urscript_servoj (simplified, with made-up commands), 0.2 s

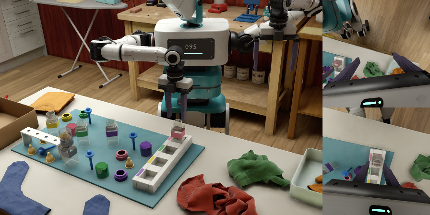R joints 104 23 -93 107 -77 89 -76, 390 -48 161, 0 0 -100, 36 93 0, 51. L joints 6 120 28 118 -47 101 -141, 288 333 331, 0 0 -100, 0 100 0, 128. Torso joints 328. Base. Camera 1699 81 916, -87 -13 -48, -12 99 -5
right: servoj([1.8098, 0.4030, -1.6187, 1.8627, -1.3479, 1.5513, -1.3188])
right: rq_move(153)
left: servoj([0.0970, 2.0977, 0.4886, 2.0599, -0.8159, 1.7688, -2.4642])
left: rq_move(0)
set_torso([0.328])
set_base([0.000, 0.000, 0.0000])

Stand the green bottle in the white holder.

right: servoj([1.8514, 0.4799, -1.5784, 1.8878, -1.2950, 1.6078, -1.3564])
right: rq_move(145)
left: servoj([0.0961, 2.0996, 0.4897, 2.0599, -0.8148, 1.7680, -2.4636])
set_base([0.000, 0.000, 0.0001])
